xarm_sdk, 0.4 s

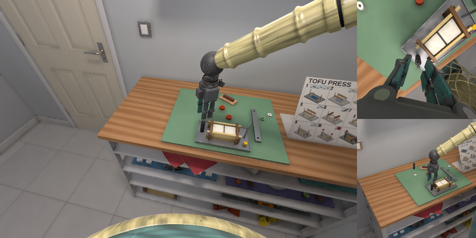R 688 -92 148, 0 0 -100, -94 -34 0, 34. Base. Camera 131 3 640, 72 3 -70, 5 -100 0
arm.set_servo_cartesian([688.0, -91.6, 147.6, -179.8, 0.1, -70.3])
arm.set_gripper_position(262)
base.move(0.0, 0.0, 0.0)

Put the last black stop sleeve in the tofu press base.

arm.set_servo_cartesian([761.4, -109.1, 162.6, -180.0, 0.1, -70.3])
base.move(-0.1, 0.0, 0.0)
